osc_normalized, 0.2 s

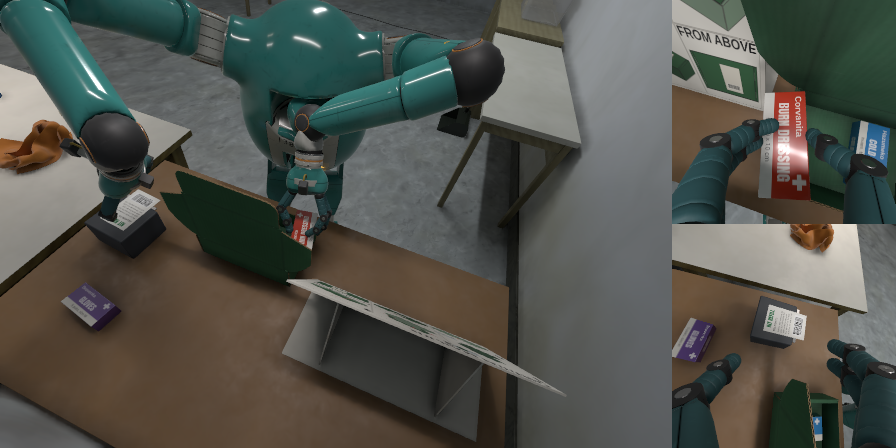R 431 -322 236, -37 -45 -81, -93 22 31, 95, tips 0 -57 146, 12 55 147, -12 56 147. L 421 24 134, 51 -2 -86, -12 -99 -4, 37, tips 0 32 146, 12 -13 144, -12 -30 147. Base. Camera 848 49 702, -62 7 -78, -1 100 9

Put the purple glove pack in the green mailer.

[0.224, -0.118, -0.158, -0.022, -0.034, 0.033, -0.51, 0.000, 0.000, 0.000, 0.000, 0.000, 0.000, 0.000, 0.000, 0.000, -0.042, -0.194, -0.013, -0.035, -0.018, -0.183, 0.65, 0.000, -0.029, -0.008, 0.000, 0.022, -0.006, 0.000, 0.031, -0.009, 0.000, 0.000, 0.000]
